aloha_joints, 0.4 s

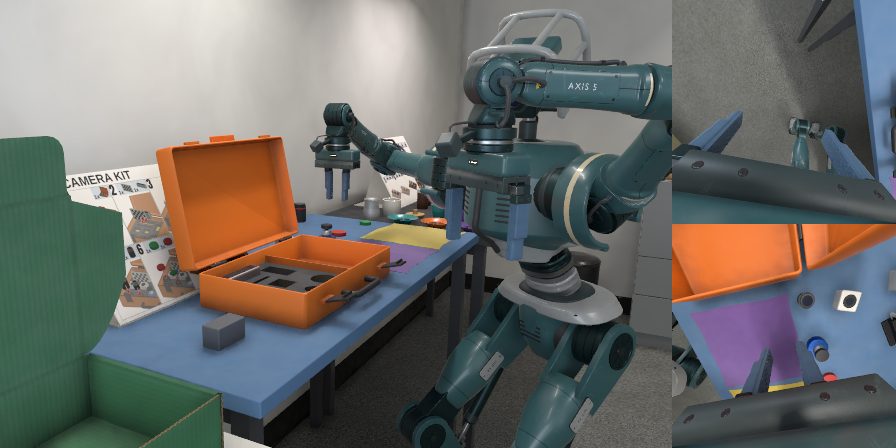R joints 96 95 -66 124 -72 115 -3, 277 -410 162, 0 1 -100, 58 -81 0, 34. L joints -30 134 38 85 127 -92 21, 461 352 229, 0 0 -100, 0 -100 0, 110. Torso joints 274. Base. Camera 1002 941 417, -46 -86 -21, -88 47 1
[-0.527, 2.335, 0.656, 1.485, 2.212, -1.604, 0.366, 1.00, 1.678, 1.664, -1.147, 2.161, -1.258, 2.002, -0.057, 0.31, 0.274, 0.000, 0.000, 0.000]

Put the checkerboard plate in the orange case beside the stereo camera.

[-0.527, 2.336, 0.657, 1.483, 2.212, -1.606, 0.366, 1.00, 1.528, 1.814, -1.027, 2.093, -1.288, 1.998, -0.338, 0.31, 0.274, 0.000, 0.000, 0.000]
